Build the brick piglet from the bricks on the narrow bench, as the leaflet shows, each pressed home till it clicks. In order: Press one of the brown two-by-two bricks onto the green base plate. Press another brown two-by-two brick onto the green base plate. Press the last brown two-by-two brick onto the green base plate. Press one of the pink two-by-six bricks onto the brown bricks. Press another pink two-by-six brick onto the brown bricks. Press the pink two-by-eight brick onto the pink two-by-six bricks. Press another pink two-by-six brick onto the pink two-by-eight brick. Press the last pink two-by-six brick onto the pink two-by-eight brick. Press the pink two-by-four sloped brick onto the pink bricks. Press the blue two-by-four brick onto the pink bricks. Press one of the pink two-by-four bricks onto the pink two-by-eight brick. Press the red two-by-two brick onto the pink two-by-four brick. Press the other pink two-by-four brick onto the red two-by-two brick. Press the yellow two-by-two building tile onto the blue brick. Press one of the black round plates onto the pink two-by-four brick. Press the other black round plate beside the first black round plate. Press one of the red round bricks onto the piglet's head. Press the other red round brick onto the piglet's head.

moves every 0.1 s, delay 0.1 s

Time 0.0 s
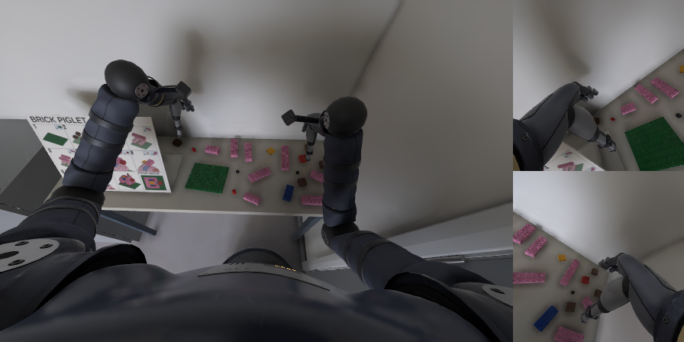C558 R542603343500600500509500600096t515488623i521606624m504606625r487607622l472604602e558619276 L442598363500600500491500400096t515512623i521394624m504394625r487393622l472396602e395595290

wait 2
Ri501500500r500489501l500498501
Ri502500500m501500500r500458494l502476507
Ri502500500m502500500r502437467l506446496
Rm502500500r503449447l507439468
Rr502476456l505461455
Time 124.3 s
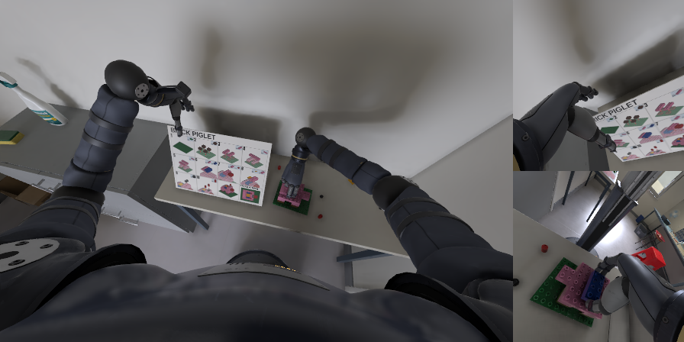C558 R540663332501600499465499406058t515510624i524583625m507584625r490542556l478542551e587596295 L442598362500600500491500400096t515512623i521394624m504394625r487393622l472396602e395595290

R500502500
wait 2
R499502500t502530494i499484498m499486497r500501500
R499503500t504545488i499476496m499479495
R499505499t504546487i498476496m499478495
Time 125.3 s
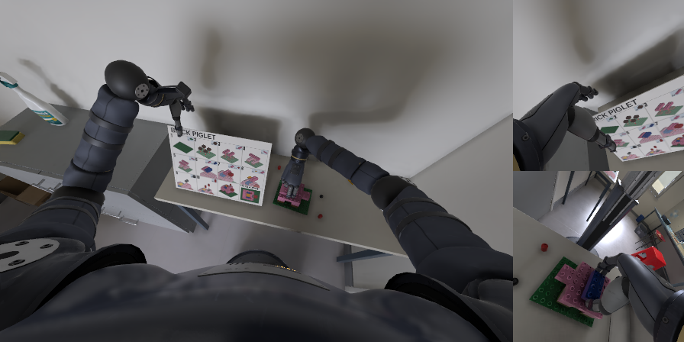C558 R540664332501600499465499406057t515510624i524582625m506582625r490543556l478542551e586597296 L442598363500600500491500400096t515512623i521394624m504394625r487393622l472396602e395595290

R500514498
hold
hold
R501514499
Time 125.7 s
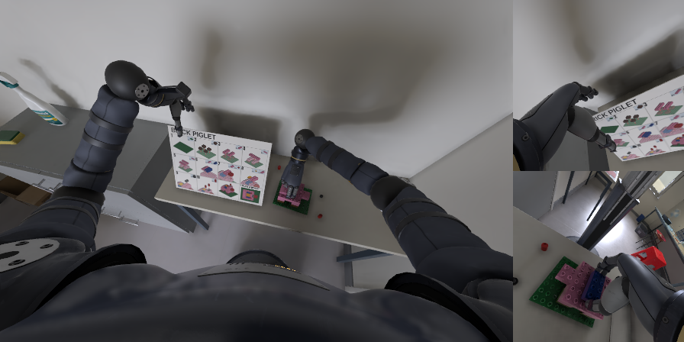C558 R540664332501600500465500406057t515510624i524581625m506582624r490543556l478542551e587597296 L442598363500600500491500400096t515512623i521394624m504394625r487393622l472396602e395595290

hold
R501513499t503537492i498482498m500484497
R500507499t501513499i499494500m500494499
R500501500t500499500i500501500m500501500
R500500500500500500500t500498500i500502500m500502500
Rt500498500i500503500m500503500
Rt500497500i500504500m500504500
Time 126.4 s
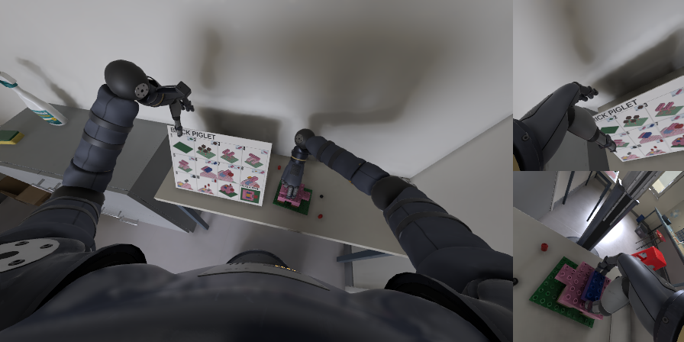C559 R540664331501600499465500406062t515506624i524584625m507584624r490543556l478542551e587597294 L442598362500600500491500400096t515512623i521394624m504394625r487393622l472396602e395595290

Rt500493500i500508501m500509501r500499502l500499501
Rt500496500i500505500m500506501r500498506l500498505
Rm500502501r500499504l500499504
Rt500501500r500499503l500499503
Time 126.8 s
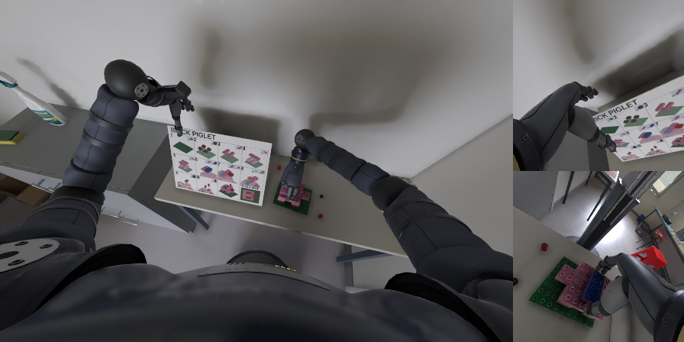C558 R540664331501600500465500406074t515502624i524590625m507591625r490541560l478540554e587597295 L442598362500600500491500400096t515512623i521394624m504394625r487393622l472396602e395595290

R500497500r500500502l500500502
R500486500t500501500
R500475501500501500500t500499500i499502500m500502500r500500502l501500502e510490503
R502476505500506500500r500500502
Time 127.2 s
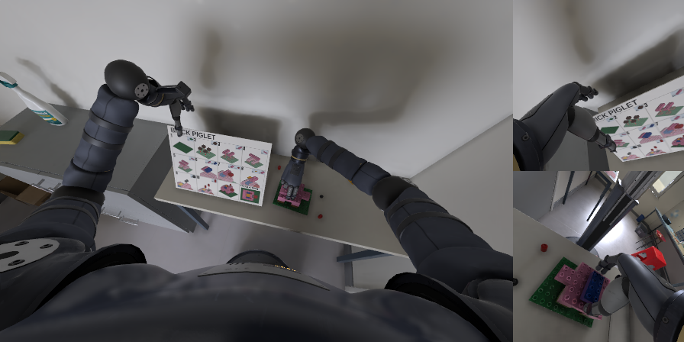C558 R540660332501600500465500406072t515502624i524590625m507590626r490541563l478540557e589595295 L442598362500600500491500400096t515512623i521394624m504394625r487393622l472396602e395595290

R505484511500512500500l500500502
R507492517500519500500r500500502l500500502
R509497522500524500500
R510501525500528500500
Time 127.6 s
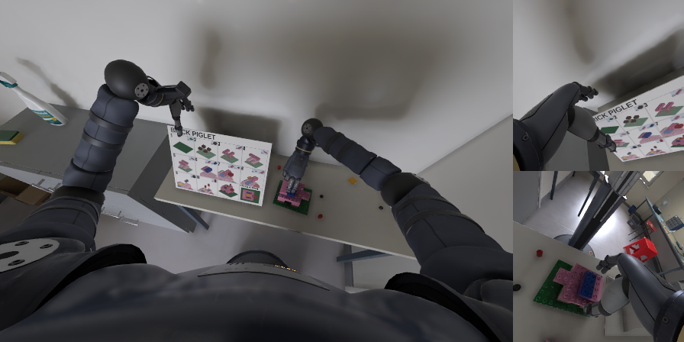C558 R542654337501600500446500416075t515501624i523592625m507592626r490541565l478540559e592593295 L442598362500600500491500400096t515512623i521394624m504394625r487393622l472396602e395595290

R511505527500532500500r500499501
R511508527500534500500
R510511526501534500500
R510513525501534500500
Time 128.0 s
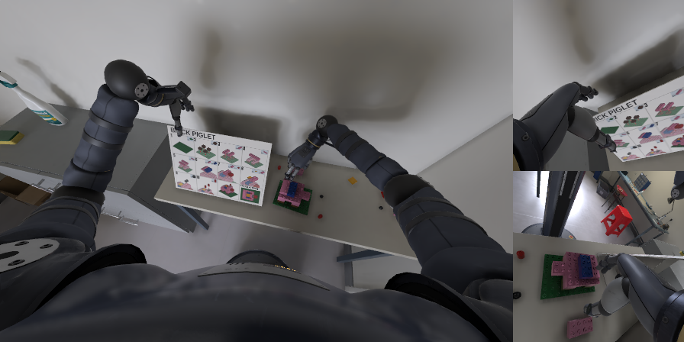C558 R546656349500600499413500450075t515501624i523592625m507592626r490540566l478540559e593594293 L442598362500600500491500400096t515512623i521394624m504394625r487393622l472396602e395595290

R510515524501534500500
R509518523501534500500e506506491
R508520521501533500500
R507519518501531500500
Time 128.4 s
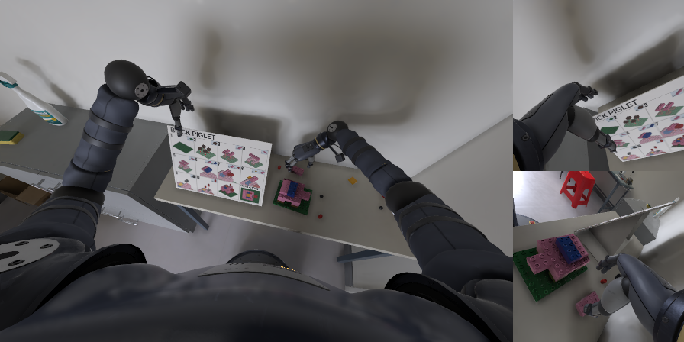C558 R550663359500600499400500499075t515501624i523592625m507592626r490540566l478540559e595597290 L442598362500600500491500400096t515512623i521394624m504394625r487393622l472396602e395595290

R506518514501528499500
R504516510501522499500
R502513506501517500500
R501507503501509500500
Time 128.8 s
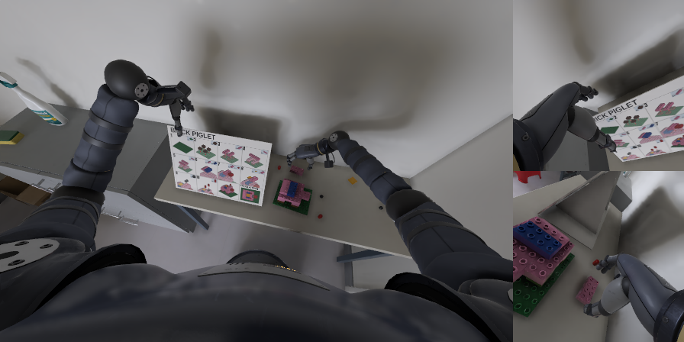C558 R553670365500600499407500536075t515501624i523592625m507592626r490540566l478540559e595601286 L442598362500600500491500400096t515512623i521394624m504394625r487393622l472396602e395595290

hold
R500500501
hold
hold
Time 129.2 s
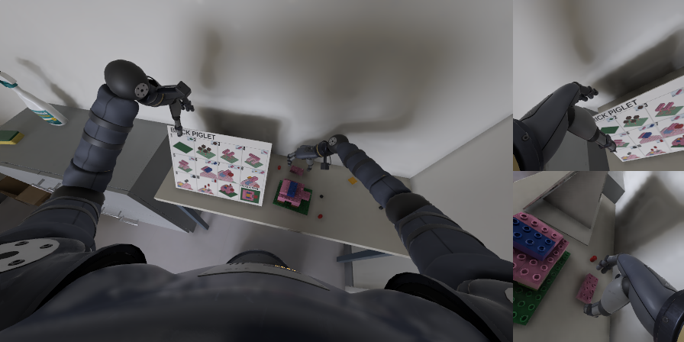C558 R553672365500600500409500541075t515501624i523592625m507592626r490540566l478540559e595601286 L442598362500600500491500400096t515512623i521394624m504394625r487393622l472396602e395595290

R499507500500501500500
R498515500t500501500i500498500
R498518500t500506501i500496501m500497500r500500499
R499515500t500504500i500495500r499500500
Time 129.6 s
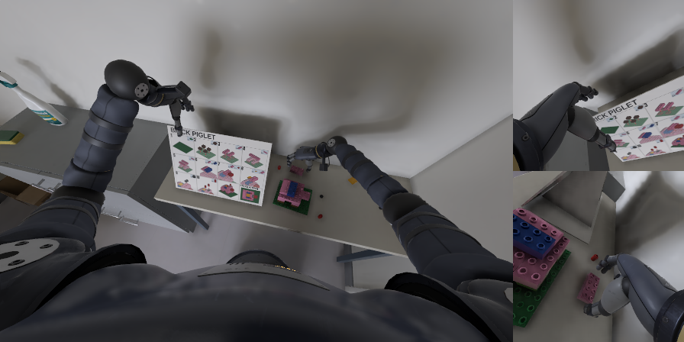C558 R552676365500600499409500541074t515502624i523591625m507592626r490540566l478540559e592603286 L442598362500600500491500400096t515512623i521394624m504394625r487393622l472396602e395595290

R500510500t500505500i500494500m500495500
R500505500m500495500
Rt500504500i500495500m500495500
Rt500504500i500495500m500495500r501500500
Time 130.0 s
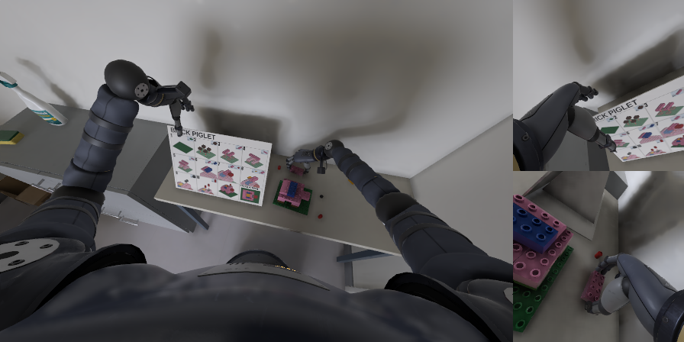C558 R552679365500600500409500541063t515507624i523585625m507586626r490540566l478540560e590603287 L442598362500600500491500400096t515512623i521394624m504394625r487393622l472396602e395595290

Rt500499500i500499500m500495500
Rt500499500m500498500
R500500499t500507500i500497500m500498499r500500499
Rt501516499i500493500m500496499r500500497l500500498
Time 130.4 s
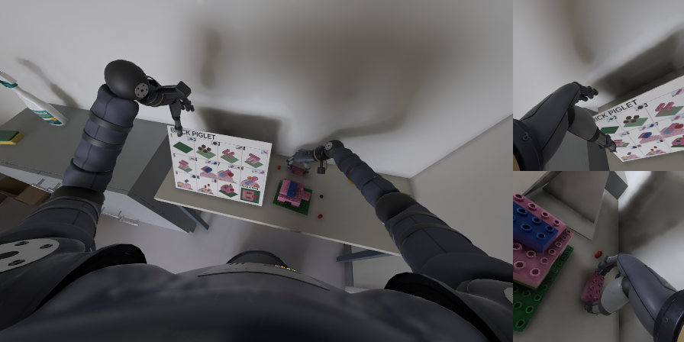C558 R552679365500600500409500541062t515506624i523583625m507583626r490540566l478540560e591603287 L442598362500600500491500400096t515512623i521394624m504394625r487393622l472396602e395595290

R500499500t501520498i500491499m500493498l501500497
R500492500m499492499r500500497
R500484500500501500500t501518498i499489499m499490498r500500497l501501498
R500480498500506500500l500500498
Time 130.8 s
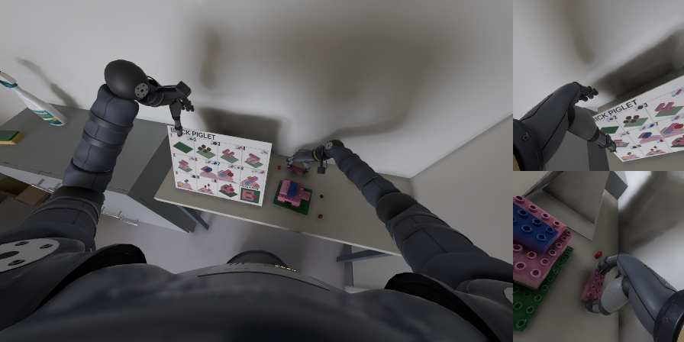C558 R552677365500600500409500541058t515509624i524583625m506583625r491540563l479540557e593603286 L442598362500600500491500400096t515512623i521394624m504394625r487393622l472396602e395595290

R499480496500511500500r500500497l500500498
R499479491500517500500
R499477488500521500500m500491499r500500497l500501498e528495479
R498477482500526500500
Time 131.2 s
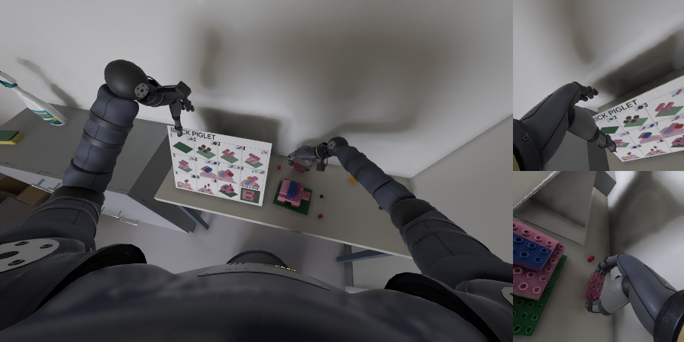C558 R552668363500600500419500558058t515509624i523582625m506583625r491540560l479540554e603602278 L442598362500600500491500400096t515512623i521394624m504394625r487393622l472396602e395595290

R497478478500530500500
R496481474500531501500t500519498r499501499l500501498
R496484473500531501500
R496487472500532500500
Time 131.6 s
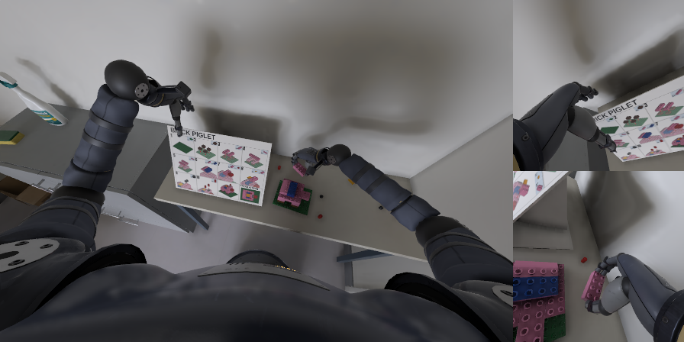C558 R551659352500600500455500589058t515509624i523582625m506583625r490541557l478542552e610604266 L442598362500600500491500400096t515512623i521394624m504394625r487393622l472396602e395595290

R496490471500532500500r500501499l500500499
R496493470500532500500
R497495470500531500500
R497497473500529500500t502519498r500502499
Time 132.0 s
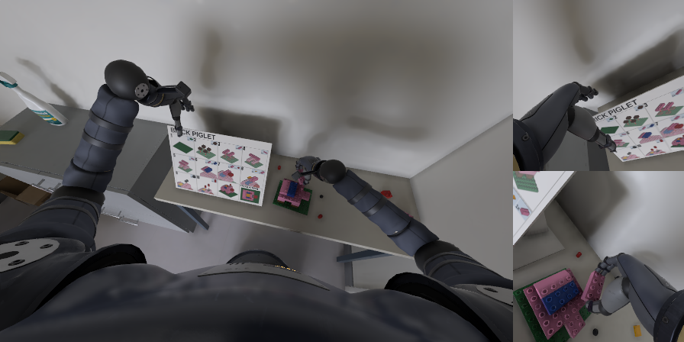C558 R549655339500600501501499600058t515509624i523582625m506583625r490541557l478542551e605612255 L442598362500600500491500400096t515512623i521394624m504394625r487393622l472396602e395595290

R497500476499526500500
R497503481499521499500
R497504485499516499500
R498503492499509500500
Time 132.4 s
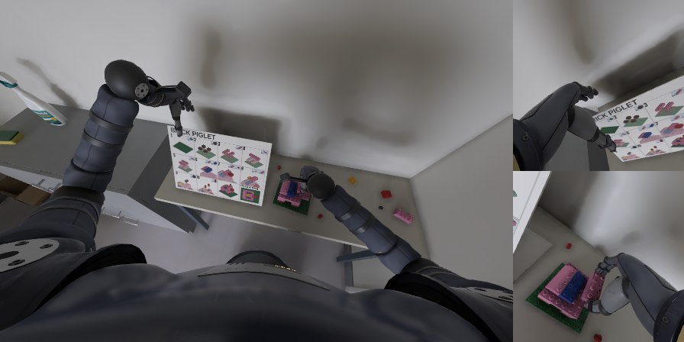C558 R549655331500600501530499595058t515509624i523582625m506583625r490543556l478542551e597619249 L442598362500600500491500400096t515512623i521394624m504394625r487393622l472396602e395595290

R500502497
hold
R500500500
hold
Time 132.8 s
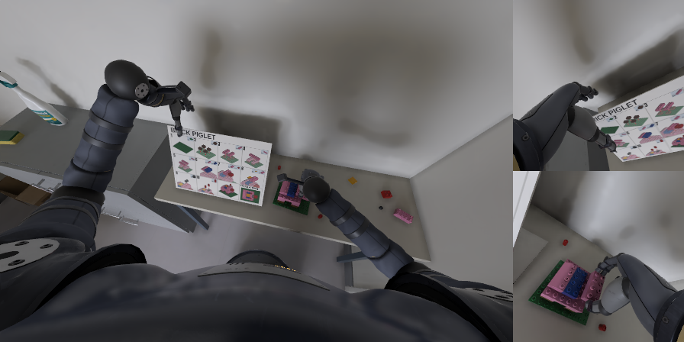C558 R548656329500600500535500594058t515509624i523582625m506583625r490543556l478542551e596619248 L442598362500600500491500400096t515512623i521394624m504394625r487393622l472396602e395595290

hold
hold
R499508500
R499515500
R498514500
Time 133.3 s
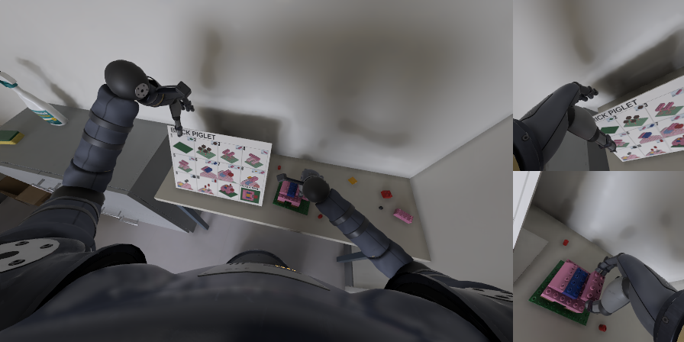C558 R548658329500600500535500594058t515509624i523582625m506583625r490543556l478542551e596620248 L442598362500600500491500400096t515512623i521394624m504394625r487393622l472396602e395595290

R498510500
R499507500
R500504500
R500503500
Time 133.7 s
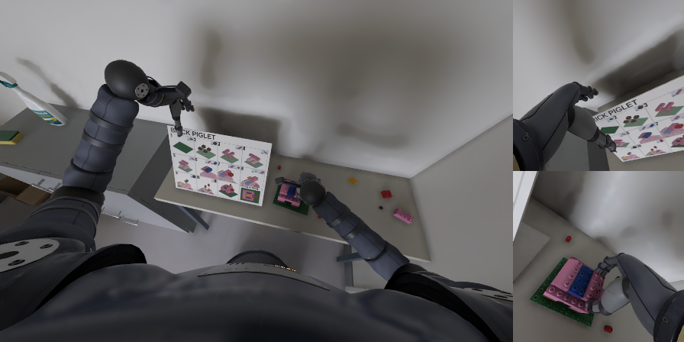C558 R547662330500600500535500594058t515509624i523582625m506583625r490543556l478542551e595620247 L442598362500600500491500400096t515512623i521394624m504394625r487393622l472396602e395595290

R500503500
R500502500
hold
hold
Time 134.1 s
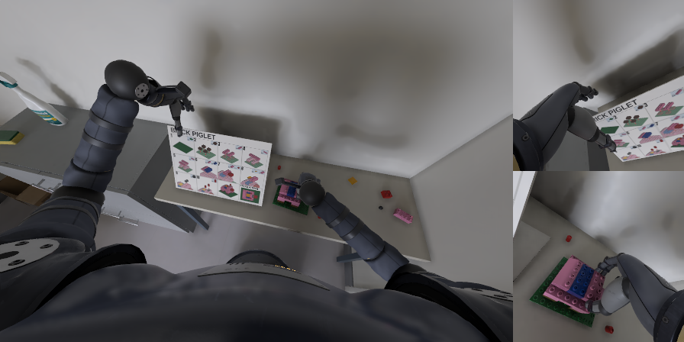C558 R547663330500600500535500594057t515509624i523582625m507582625r490543556l478542551e595620247 L442598362500600500491500400096t515512623i521394624m504394625r487393622l472396602e395595290

R500502500t501531495i499484498m500486497r500500501
Rt503545488i498477496m500479494
R501505499t503547487i498476496m499478494
R501508499t504548486i498475495m499477494
R501510499r500500499
R501512499
R502514498
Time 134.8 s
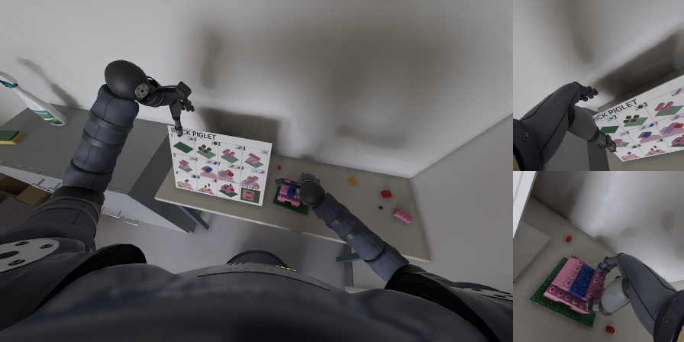C558 R548664330499600501535499594057t515510624i523582625m506582625r490543556l478542551e595621247 L442598363500600500491500400096t515512623i521394624m504394625r487393622l472396602e395595290

R502514498
R501514498
hold
hold
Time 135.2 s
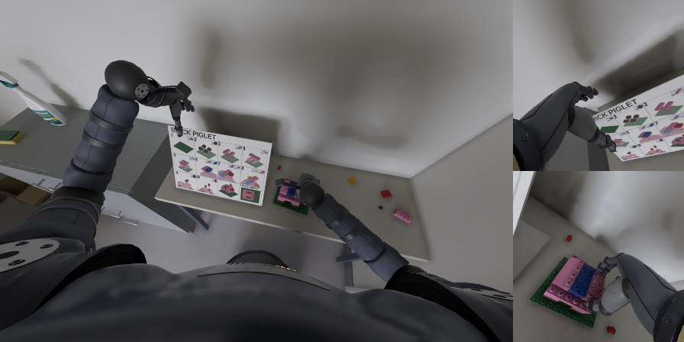C558 R548664330499600501535499594056t515510624i523582625m506582625r490543556l478542551e595621247 L442598363500600500491500400096t515512623i521394624m504394625r487393622l472396602e395595290

R501507499t503537492i499481498m500482496
R500501500500500500500t501513499i500494500m500494499
R499500500t500499500i500501500m500501500
Rt500498500i500502500m500502500
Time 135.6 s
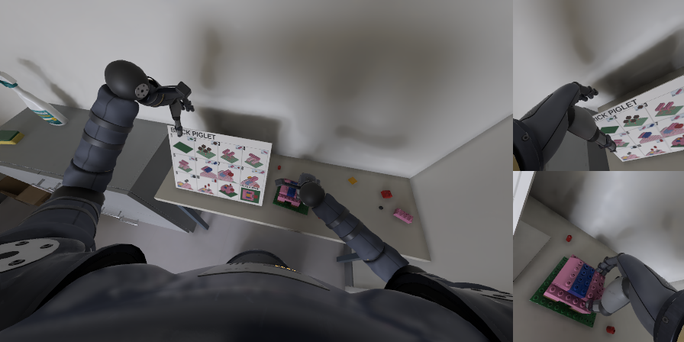C558 R547664329499600501535499594059t515508624i523583625m506583625r490543556l478542551e594621246 L442598362500600500491500400096t515512623i521394624m504394625r487393622l472396602e395595290

Rt500498500i500503500m500503500
Rt500497500i500504500m500504500
Rt500493500i500509500m500509500r500500503l500499504
Rt500495500i500506500m500507500r500499504l500499503
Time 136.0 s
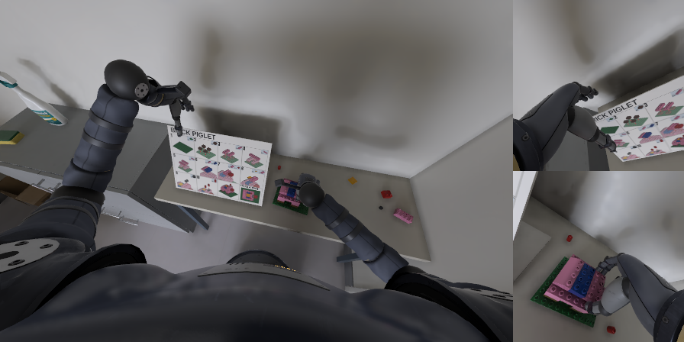C558 R547664329499600501535499594073t515503624i523591625m506591625r490543558l478541553e594621246 L442598362500600500491500400096t515512623i521394624m504394625r487393622l472396602e395595290

Rt500498500i500502500m500502500r500498507l501498506
R501497500l501499503
R501486500t500501500r500500503l500500503e505497505
R503476500t501505500i501496500m500496500r500499504l500500503
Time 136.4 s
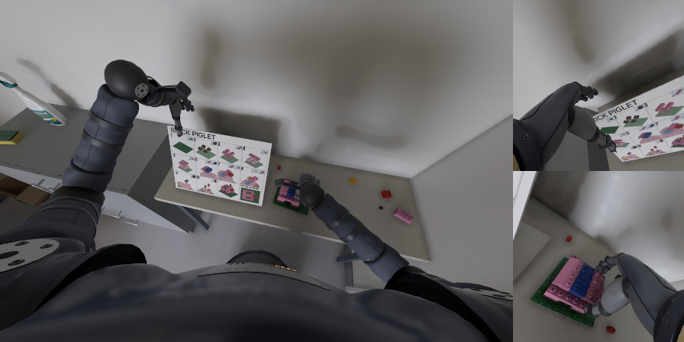C558 R548660330499600501535499594073t514502624i523591625m506591625r490541563l478540557e595620247 L442598362500600500491500400096t515512623i521394624m504394625r487393622l472396602e395595290

R514479501500503500500t501513500i501488500m500488500r500499503
R528487501500507500500i500488500m500488500
R540494501500510500500t500501500i500499500m500499500
R548498501500513500500t500512499i499495500m500495499r500500499l501500499
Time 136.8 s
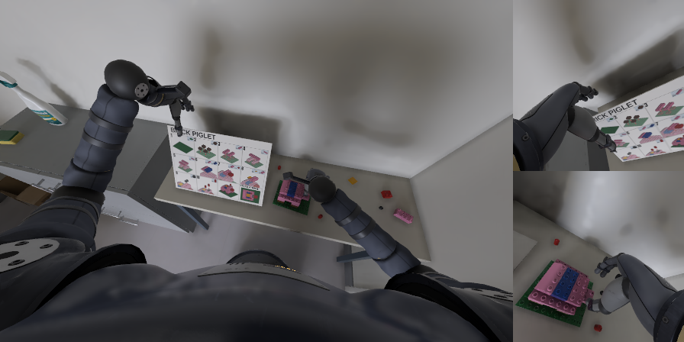C558 R558655330499600502543499590052t515513624i524580625m506580625r490540566l478539559e601618245 L442598362500600500491500400096t515512623i521394624m504394625r487393622l472396602e395595290

R553501501499516500500t500502500i500496500m500496500r499500500l501500500e518489491
R556503502499518500500t500504500i500495500m500495500e517489492
R557504503500519500500t500509499i500495499m500495499r500500499e514491492
R557505502500520499500t502525494i499488498m499489497r500500497l500500498e511492493
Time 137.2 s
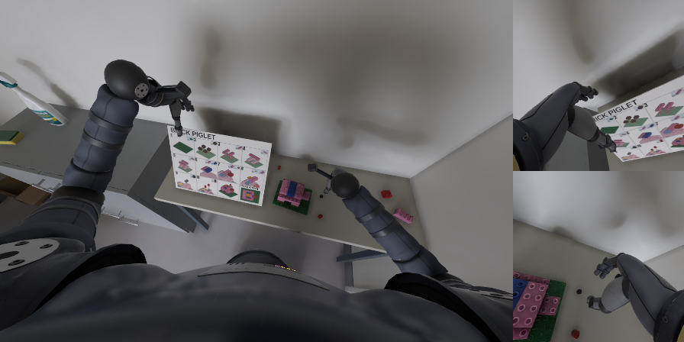C558 R582656331499600501565500576042t515519624i524576625m506576625r490540566l479539559e608613241 L442598362500600500491500400096t515512623i521394624m504394625r487393622l472396602e395595290

R557506501500520499500t500499500i500501500m500500501r501500500l500500501
R557507502500519499500r500500501l500500501
R556508502500519500500i501507501
R556509502500519500500m500502500
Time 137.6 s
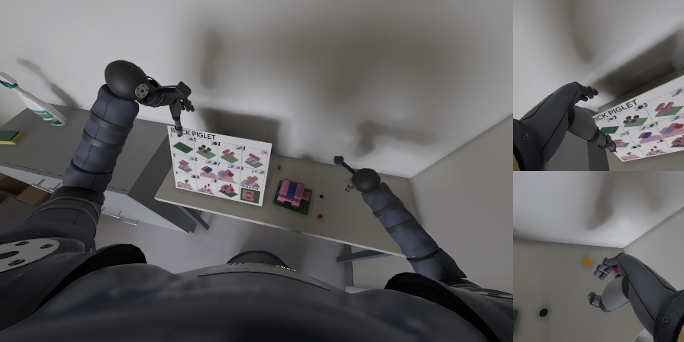C558 R606659332500600501584500554041t515520624i524576625m506575626r490540566l479539560e611611240 L442598362500600500491500400096t515512623i521394624m504394625r487393622l472396602e395595290

R556510502500519499500e505496507
R556511502499519499500
R557511502500519500500
R554513502500519500500
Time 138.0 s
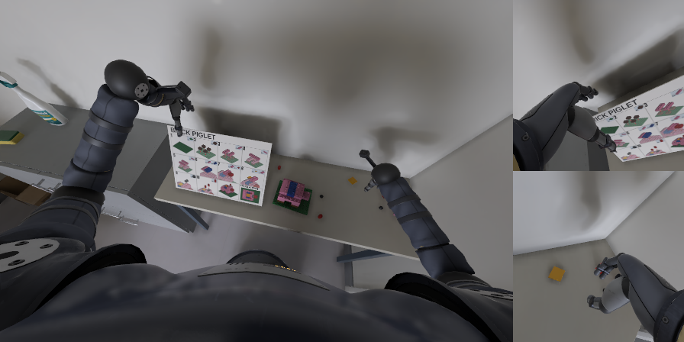C558 R631664332500600500596500529043t515518624i524576625m506576625r490540566l479539560e612609244 L442598362500600500491500400096t515512623i521394624m504394625r487393622l472396602e395595290

R548514501500518499500
R542514501500516499500
R533513501500512499500
R524511501500509499500
